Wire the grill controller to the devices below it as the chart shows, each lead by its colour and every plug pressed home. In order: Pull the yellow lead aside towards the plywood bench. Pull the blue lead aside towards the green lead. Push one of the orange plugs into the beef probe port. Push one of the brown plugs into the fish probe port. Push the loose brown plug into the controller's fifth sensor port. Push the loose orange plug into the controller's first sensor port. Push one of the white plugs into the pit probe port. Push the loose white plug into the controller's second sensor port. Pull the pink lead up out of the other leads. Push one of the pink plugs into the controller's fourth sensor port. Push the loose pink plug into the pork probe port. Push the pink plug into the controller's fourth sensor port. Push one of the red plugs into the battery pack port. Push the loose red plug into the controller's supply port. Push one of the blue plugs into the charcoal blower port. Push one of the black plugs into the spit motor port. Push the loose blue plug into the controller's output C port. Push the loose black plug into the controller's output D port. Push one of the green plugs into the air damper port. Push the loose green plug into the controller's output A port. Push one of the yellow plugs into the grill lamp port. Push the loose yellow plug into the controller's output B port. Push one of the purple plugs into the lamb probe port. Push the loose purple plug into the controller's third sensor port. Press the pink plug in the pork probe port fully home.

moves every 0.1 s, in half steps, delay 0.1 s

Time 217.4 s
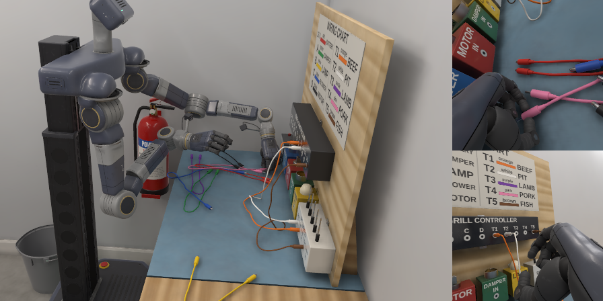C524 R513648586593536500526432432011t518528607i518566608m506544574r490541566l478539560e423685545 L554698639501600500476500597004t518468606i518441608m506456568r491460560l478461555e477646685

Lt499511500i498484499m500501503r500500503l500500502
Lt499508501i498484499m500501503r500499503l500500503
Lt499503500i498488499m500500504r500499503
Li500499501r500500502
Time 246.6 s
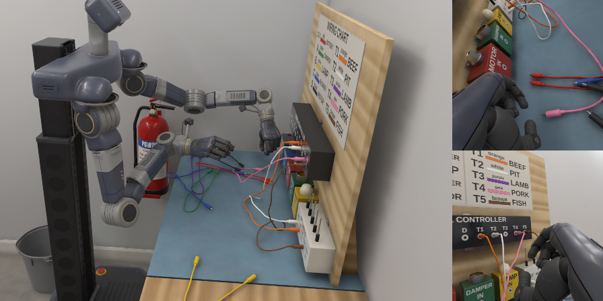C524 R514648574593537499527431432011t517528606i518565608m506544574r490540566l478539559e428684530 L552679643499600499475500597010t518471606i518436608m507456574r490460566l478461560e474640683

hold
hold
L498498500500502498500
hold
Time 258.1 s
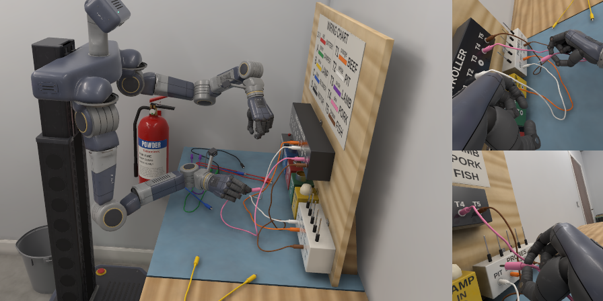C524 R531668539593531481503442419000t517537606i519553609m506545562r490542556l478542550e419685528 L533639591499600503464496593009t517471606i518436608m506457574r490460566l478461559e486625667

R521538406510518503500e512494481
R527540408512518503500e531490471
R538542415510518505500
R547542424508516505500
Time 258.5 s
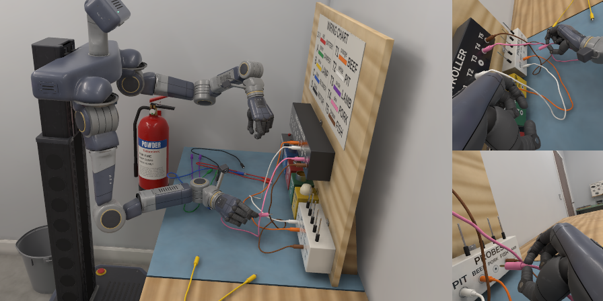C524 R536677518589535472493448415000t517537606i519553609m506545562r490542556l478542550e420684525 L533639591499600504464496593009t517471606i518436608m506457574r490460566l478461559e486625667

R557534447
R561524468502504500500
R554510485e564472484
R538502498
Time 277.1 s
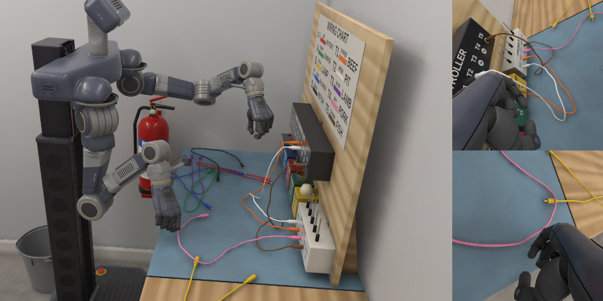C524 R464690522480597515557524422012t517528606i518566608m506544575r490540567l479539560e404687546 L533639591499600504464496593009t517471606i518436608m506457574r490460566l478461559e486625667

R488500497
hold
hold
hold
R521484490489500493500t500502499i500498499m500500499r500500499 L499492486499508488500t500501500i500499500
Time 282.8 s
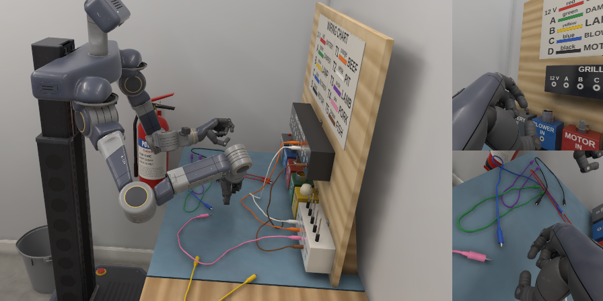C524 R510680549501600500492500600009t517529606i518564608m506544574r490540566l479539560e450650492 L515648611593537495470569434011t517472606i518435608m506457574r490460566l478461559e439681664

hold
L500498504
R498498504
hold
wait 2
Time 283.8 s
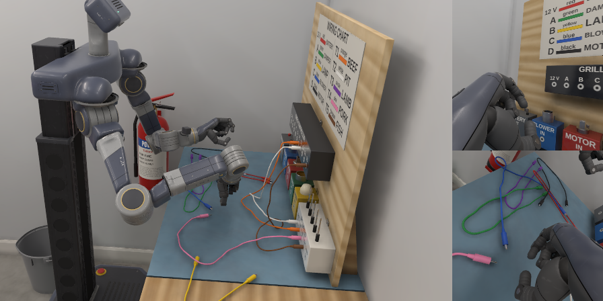C524 R507682549501600500492500600009t517529606i518564608m506544574r490540566l479539560e446653491 L515648611593537495470569434011t517472606i518435608m506457574r490460566l478461559e439681664

R450548493
R468552497
R484546501e478518504 L500500502
R494534501
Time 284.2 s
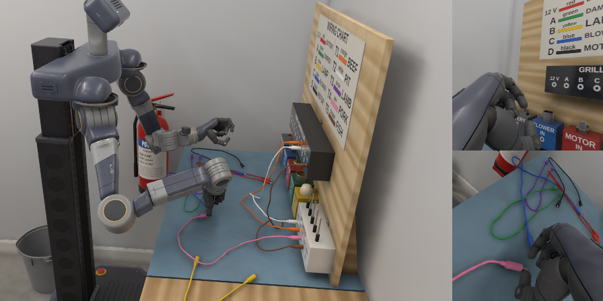C524 R496693547500600500493500600009t517529606i518564608m506544574r490540566l479539560e434662492 L515648611593537495470569434011t517472606i518435608m506457574r490460566l478461559e439681664

R498522500
R498512500
hold
R498502502
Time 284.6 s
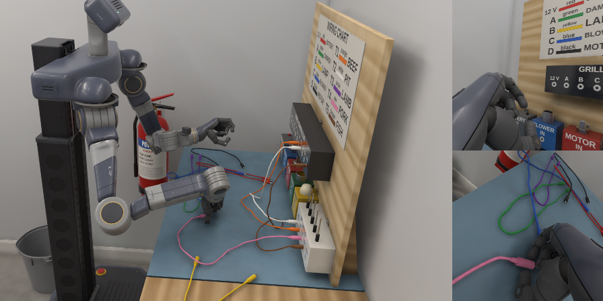C524 R496698547500600500493500600009t517529606i518564607m506544574r490540566l479539560e433663492 L515648611593537495470569434011t517472606i518435608m506457574r490460566l478461559e439681664

Rt500504500i500496500
Rt500505500
Ri500496501
Ri500496501
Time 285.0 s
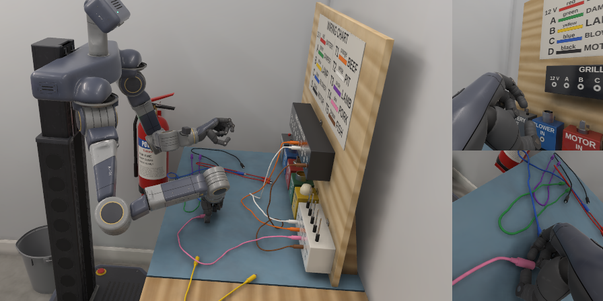C524 R496698547500600500493500600004t517533606i518561607m506544574r490540566l479539560e433663493 L515648611593537495470569434011t517472606i518435608m506457574r490460566l478461559e439681664

Ri500496500
Ri500495500
Rt501503498i501496498m500500499r500500499l500500499
Rt502510494i502491494m500500497r500500497l501500497
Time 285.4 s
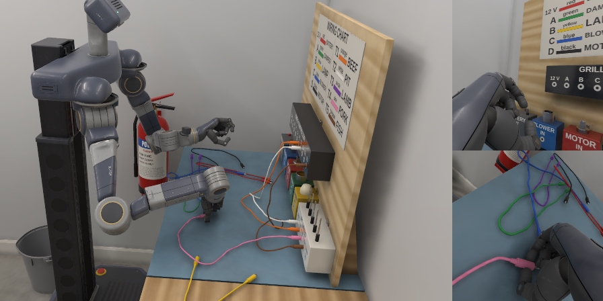C524 R496698548500600500493500600002t517534606i518558608m507544574r490540566l479539560e433663493 L515648611593537495470569434011t517472606i518435608m506457574r490460566l478461559e439681664

Rt502515491i503487491
Ri502488493m500500497r500500497l501501497
Rt501514493i503486493m500500497r500500497l501500497
Rm500500497r500500497l500500498
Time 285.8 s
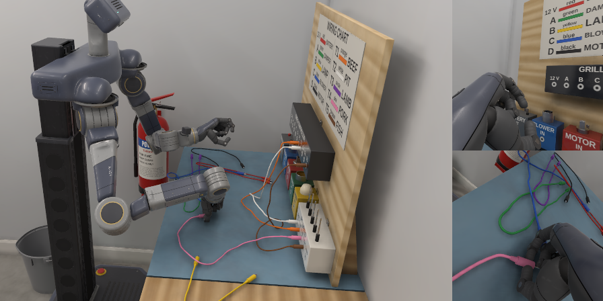C524 R496698547500600500493500600000t518537604i523557606m507544571r490540563l479539556e433663493 L515648611593537495470569434011t517472606i518435608m506457574r490460566l478461559e439681664

Rm500500497r500500497l500500498
R500500500m500500497r500500497l500500498
hold
R500498502i503486492m500500497r500501498l500501498
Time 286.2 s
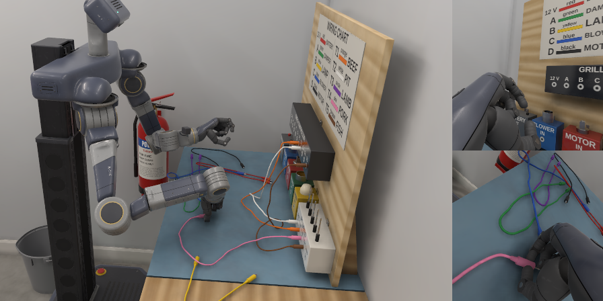C524 R495698547500600500493500600000t517537605i519557607m507544567r491540559l479539553e433663493 L515648611593537495470569434011t517472606i518435608m506457574r490460566l478461559e439681664

R500488502
R502474504
R505456511500502500500m500501498r499501499l500501499
R510444517500506500500
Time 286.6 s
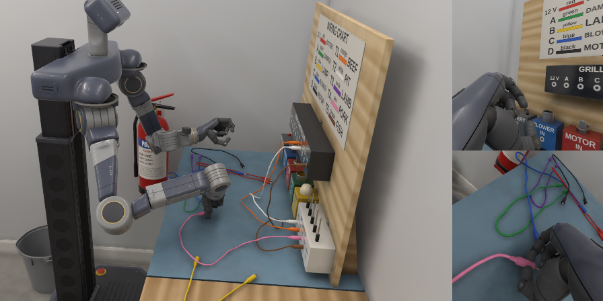C524 R496694548500600500493500600000t517537605i519557607m507544564r491540557l479540552e434662492 L515648611593537495470569434011t517472606i518435608m506457574r490460566l478461559e439681664

R521438530498512500500
R532434543498516500500r500502499l500501500e552466501
R541434558500516500500e564460508
R548438569500518500500
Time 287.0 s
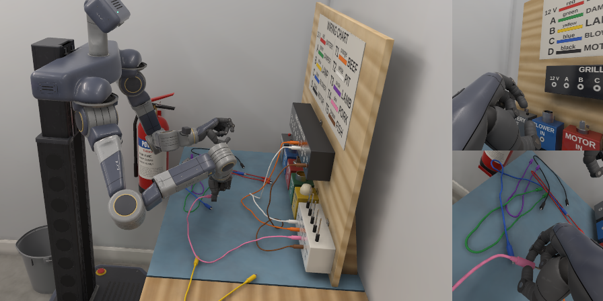C524 R502680555500600499503501600000t517537605i519557607m507545563r490542556l478542551e442656492 L515648611593537495470569434011t517472606i518435608m506457574r490460566l478461559e439681664

R551444575498518500500
R553450577498516498500
R553456577500516498500
R555458579500518498500e566456548
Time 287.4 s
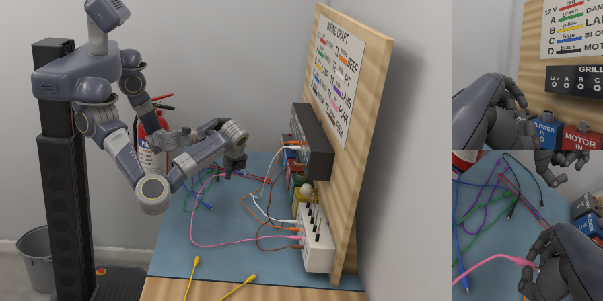C524 R514669571499600498515502599000t517537605i519557607m507545563r490543556l478542551e459647498 L515648611593537495470569434011t517472606i518435608m506457574r490460566l478461559e439681664

R555462583498518500500e563452554
R552468585498516500500e559456562
R549472583500516498500e548462563
R543474580500518498500
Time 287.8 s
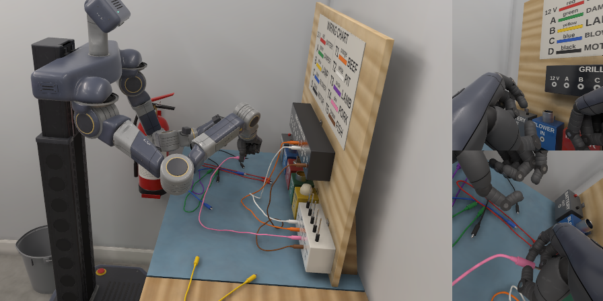C524 R526661590498600497528503596000t517537605i519557607m507545563r490543556l478542551e473637510 L515648611593537495470569434011t517472606i518435608m506457574r490460566l478461559e439681664

R534480571498518498500
R523488560498518498500
R512492547500512498500
R503494536500508498500
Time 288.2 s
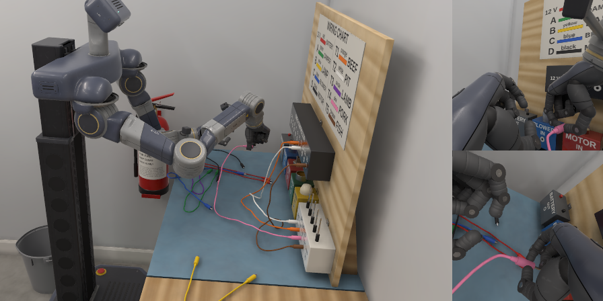C524 R533657605498600496540504592000t517537605i519557607m507545563r490543556l478542551e480631523 L515648611593537495470568434011t517472606i518435608m506457574r490460566l478461559e439681664

R500498520
hold
Rt502513494i503485491
hold
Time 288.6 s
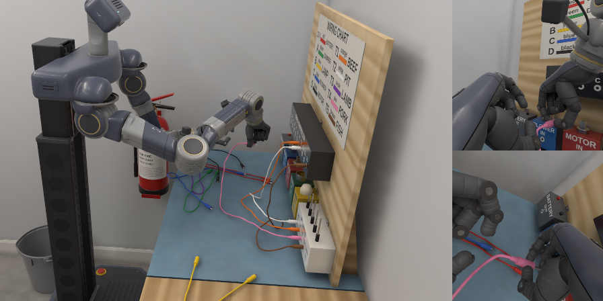C524 R534657608499600497542504591000t517537605i519557607m507545563r490543556l478542551e482630527 L515648611593537495470568434011t517472606i518435608m506457574r490460566l478461559e439681664

hold
hold
R496498498
hold
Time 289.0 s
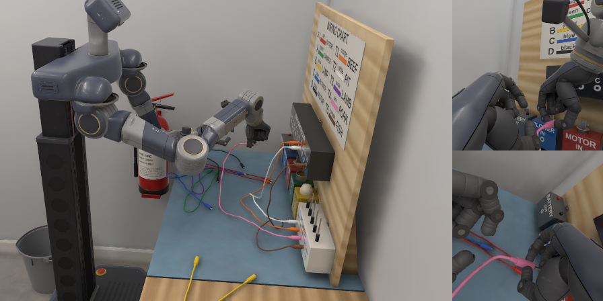C524 R534657608499600497542503591000t518536605i519557607m507545563r490543556l478542551e482630527 L515648611593537495470568434011t517472606i518435608m506457574r490460566l478461559e439681664

hold
hold
B500496500
B500486500
B500472500
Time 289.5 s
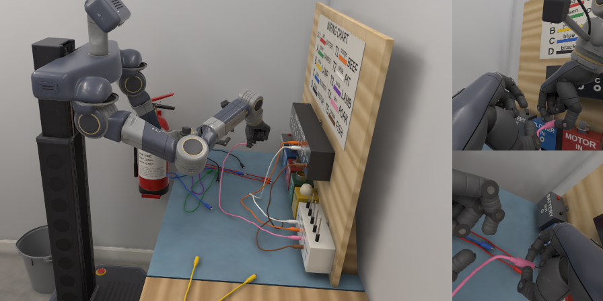C524 R534657608499600496542504591000t518536605i519557607m507545563r490543556l478542551e482630526 L515648611593537495470568434011t517472606i518435608m506457574r490460566l478461559e439681664

B500459500
B500449500
B501443500
Rt503514493i503486490 B501441500
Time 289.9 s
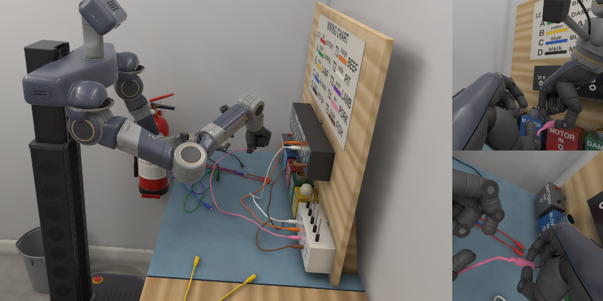C524 R533657591499600496542504591000t518536605i519557607m507545563r490543556l478542551e481630509 L515648594593537495470568434011t517472606i518435608m506457574r490460566l478461559e439681647

B500444500
B500450500
B500460500
B500472500
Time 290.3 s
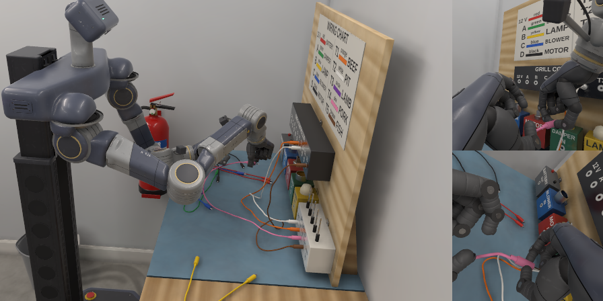C524 R533657566499600497542503591000t519536605i519556607m507545563r490543556l478542551e481630485 L514648569593537495470569434011t517472606i518435608m506457574r490460566l478461559e438681623

B500487500
hold
hold
hold
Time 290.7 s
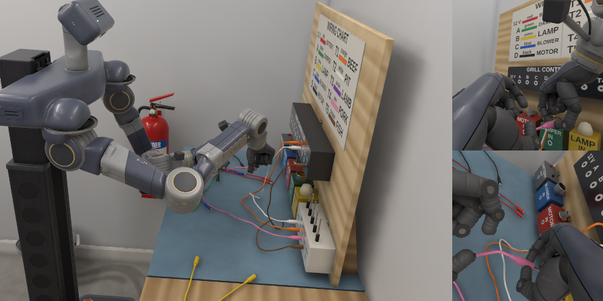C524 R532657558499600497542503591000t519536605i519556607m507545563r490543556l478542551e480630478 L514648562593537495470569434011t517472606i518435608m506457574r490460566l478461559e437681615

hold
hold
hold
hold
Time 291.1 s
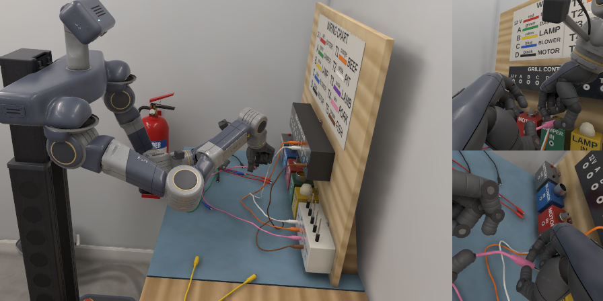C524 R532657559499600497542503591000t519536605i519556607m507545563r490543556l478542551e480630478 L514648562593537495470569434011t517472606i518435608m506457574r490460566l478461559e438681615

hold
L508506501496500496500
L518514500493500493500
L528518499491500489500
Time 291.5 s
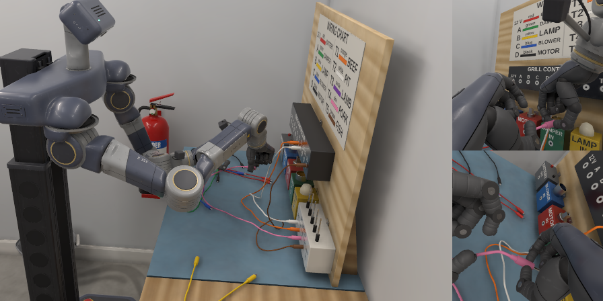C524 R532657559499600497542503591000t519536605i519556607m507545563r490543556l478542551e480630478 L515649562594535495471568433011t517472606i518435608m506457574r490460566l478461559e437681615

L534522499487500487500
L536522499489500489500
L534518501493500491500e522492502
L526514502e520492504
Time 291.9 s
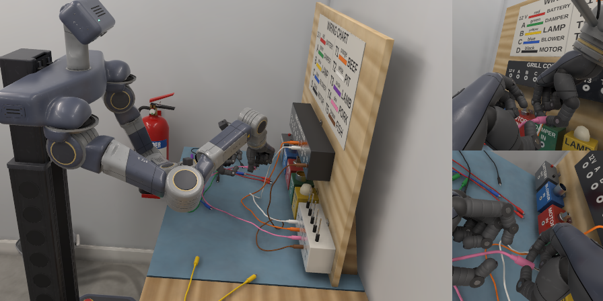C524 R533657559499600497542503591000t519536605i519556607m507545563r490543556l478542551e480630478 L523653562596527493476565428011t517472606i518435608m506457574r490460566l478461559e439680615

L518510504
hold
hold
L498500500t500496500i500504500
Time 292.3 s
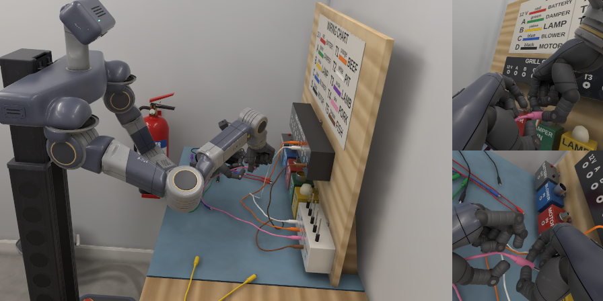C524 R533657559499600497542503591000t519536606i519556607m507545563r490543556l478542551e480630478 L527655563596525492477564427011t517472606i518435608m506457574r490460566l478461559e441679616

Lt500495500i500505500
Li500505500
Li501505500
Rt500514493 Lt500499500i501505500
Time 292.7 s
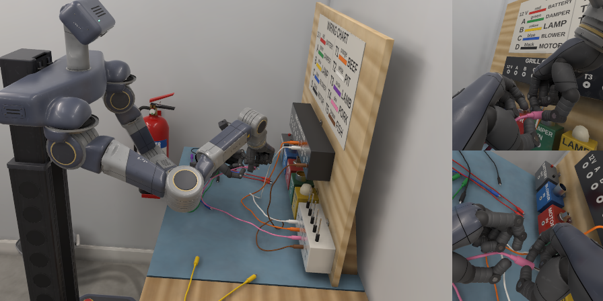C524 R532657559499600497542503591000t519536606i519556607m507545563r490543556l478542551e480630478 L527655563596525492477564427005t517467606i518439608m506457574r490460566l478461559e441679616

Lt500498500i500505500
Lt500497500i500505500
Lt500497500i500505500
Lt500499500i501505499
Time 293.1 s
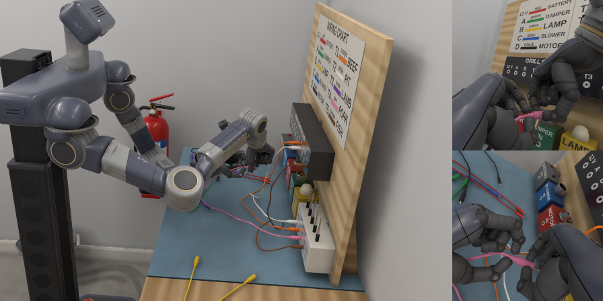C524 R532657559499600497542503591000t518536606i519556607m507545563r490543556l478542551e480630478 L527655563596525492477564427000t517465606i519444608m506457574r490460566l478461559e441679616

Lt500502500i500503499
Lt501494497i502507496m500499499r500500499
Lt502486492i503513491m500500497r500500497l501500498
Rt501511495i503489493 Lt503481489i504517487
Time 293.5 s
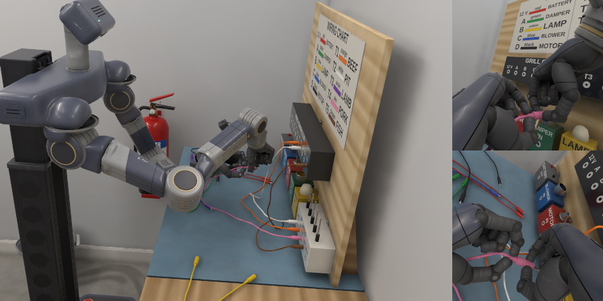C524 R532657559499600497542503591000t518536606i519556607m507545563r490543556l478542551e480630478 L527655563596525492477564427000t517465606i519447608m506457574r490460566l478461559e441679616

Rt500504498i501496498 Lt502482489m501500497r500500497l501500497
Rt500499500i500501500 Lm500500497r500500497
Rt500498500i500502500 Lm500500497r500500497l500500498
Rt500497501i500503500 Lt503482489i504518487m500500497r500500497l500500498
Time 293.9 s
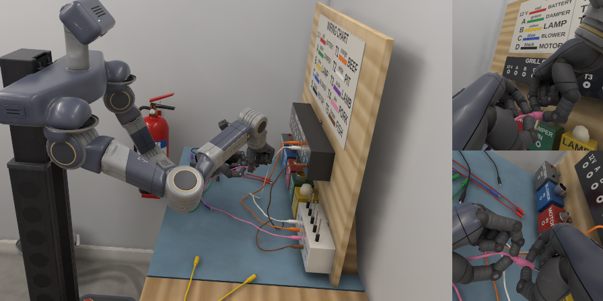C524 R532657559499600497542503591001t518535606i518557608m507545563r490543556l478542551e480630478 L527655563596525492477564427000t517464606i519447608m506456570r490460562l479461556e441679616

Rt500496501i500504500 Lm500500497r500500497l500499498
Rt499495500i499505500m500499505r500499502l501498502
Rm500499506r500498506l500499503 Lt503481488i504518486m500500497r500499497l500499498
Rt499499499m500500506r500499504l500498505
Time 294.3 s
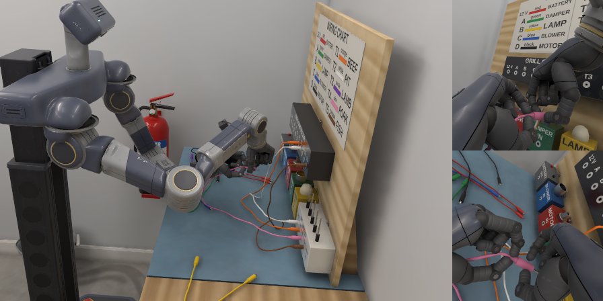C524 R532657559499600497542503591008t518530607i518562607m507544564r490542557l478541552e480630478 L527656563596525492477564427000t517464606i519448609m506456567r490460559l479460553e441679616

Ri500501500m500500506
R498496498t500501500m500500505r500500502l500500502 Lm500499498r500499499l500499499
R498480496l501500502
R497460492m500500502r500500502 L498496498
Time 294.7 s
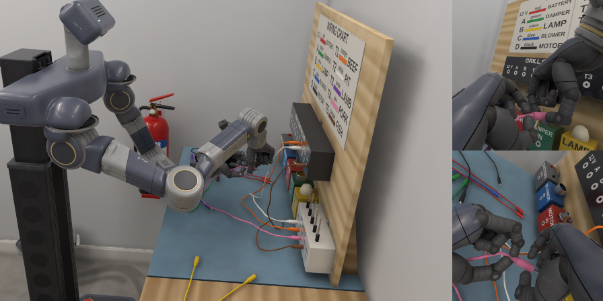C524 R532657559499600497542503591010t517529606i518564608m507544572r490541561l478540556e480630478 L527655563596525492477564427000t517464606i519448609m506456565r490459557l478459552e441679616

R498442480r500500502 L499488490500498500500m500500499r499498499
R497434466r500500502l500500502 L504478480500494500500
R497428449r500500502 L509466469502490500500
R496428439e497460468 L516454455502488500500
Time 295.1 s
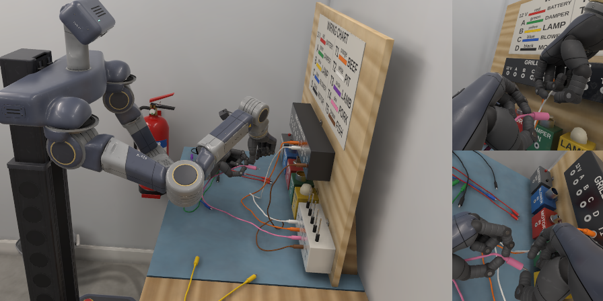C524 R532645555499600497542503591009t517529606i518565608m507544574r490541564l479539558e481625476 L528653561597525494479564426000t517464606i519448609m506455563r490457556l478458551e445678614

R496430431r500499501 L529444444502482500500
R497434427r500499501 L542438440504474498500e576448399
R497438427 L555446445504470498500e555450385
R497440427 L564460456504468500500e544440392
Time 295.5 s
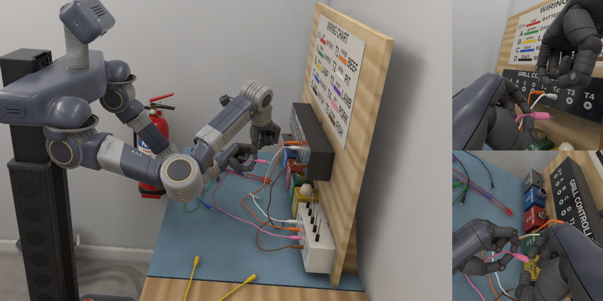C524 R532628538499600497542503591009t517529606i518565608m507544574r490540566l478540559e479616466 L536640549596525512492566425000t517464606i519448609m506455563r490457556l478458551e463667591

R494444431 L567476472504472500500e538436415
R494450437 L563488488502480500500e530442437
R497460449 L550496499500490500500
R497470464 L536498503
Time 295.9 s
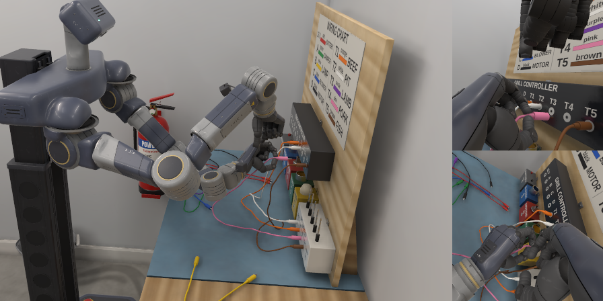C524 R531618524499600497542503591009t517529606i518565608m507544574r490540566l478540559e477611461 L549636543592525529505568427000t517464606i519447609m506455563r490457556l478458551e469656577

R496484484 L518500504
R496494496
R498498502 L498498502
hold
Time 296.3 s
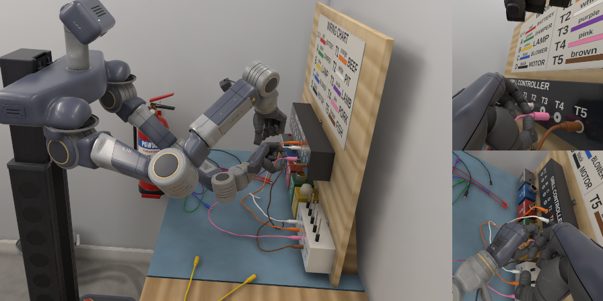C524 R531614519499600497542503591009t517529606i518565608m507544574r490540566l478540559e476609459 L554636543592524530506568427000t517464606i519447609m506455563r490457556l478458551e470653575

hold
hold
R497498506
hold
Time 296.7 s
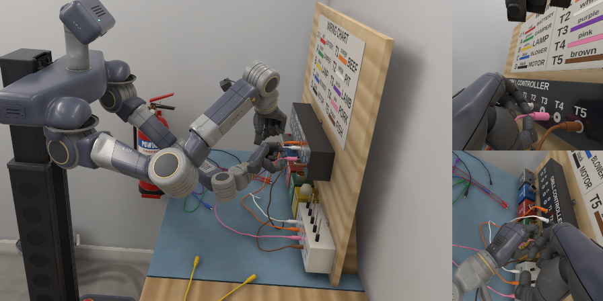C524 R531614519499600497542503591009t517529606i518565608m507544574r490540566l478540559e476609459 L554636543592524530506568427000t517464606i519447609m506455563r490457556l478458551e470653575

hold
R498500504
hold
hold
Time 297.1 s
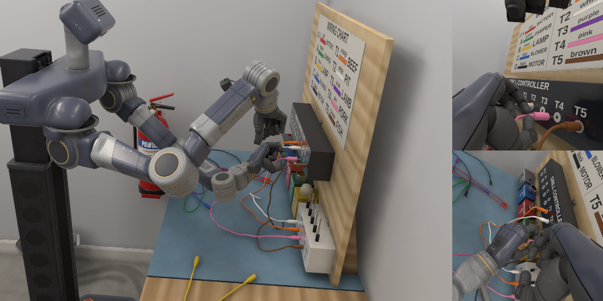C524 R531614520499600497542503591009t517529606i518565608m507544574r490540566l478540559e476609459 L554636543592524530506568427000t517464606i519447609m506455563r490457556l478458551e470653575

hold
hold
hold
hold
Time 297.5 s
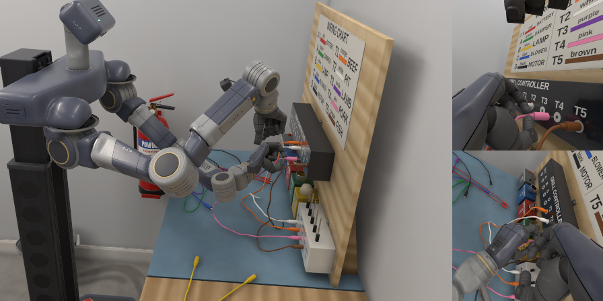C524 R531614520499600497542503591009t517529606i518565608m507544574r490540566l478540559e476609460 L554636543592524530506568427000t517464606i519447609m506455563r490457556l478458551e470653575

hold
hold
R498498502
hold
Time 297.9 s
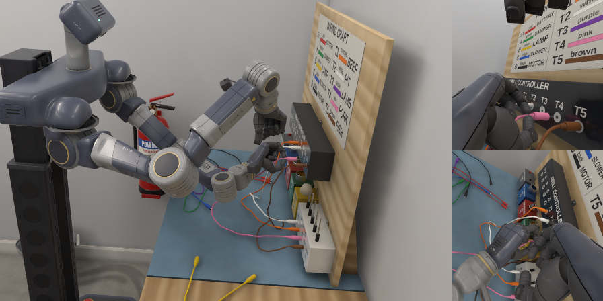C524 R531614520499600497542503591009t517529606i518565608m507544574r490540566l478540559e476609460 L554636543592524530506568427000t517464606i519447609m506455563r490457556l478458551e470653575

L502498502
L506498503
L508498503
L510498503
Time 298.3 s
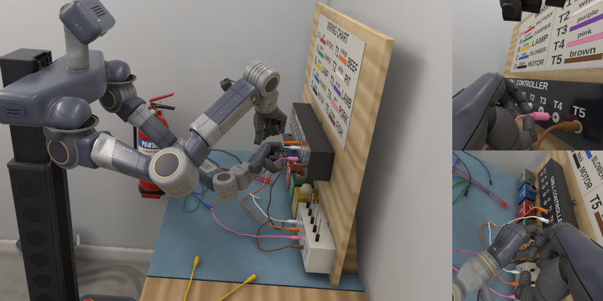C524 R531614520499600497542503591009t517529606i518565608m507544574r490540566l478540559e476609460 L556636544592524530506568427000t517464606i519447609m506455563r490457556l478458551e470653575

L508500505
L504500504
hold
L502496502
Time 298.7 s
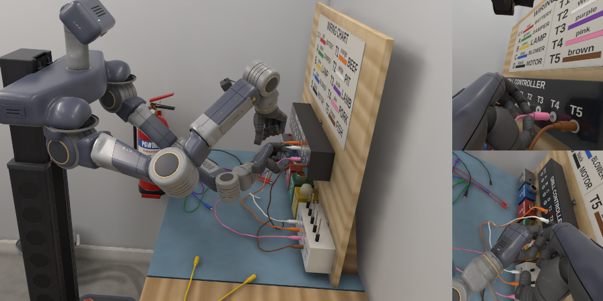C524 R531614520499600497542503591009t517529606i518565608m507544574r490540566l478540559e476609460 L557636544592524530506568427000t517464606i519447609m506455563r490457556l478458551e471652574

L504496504
L506496505
L508498505
L510500503
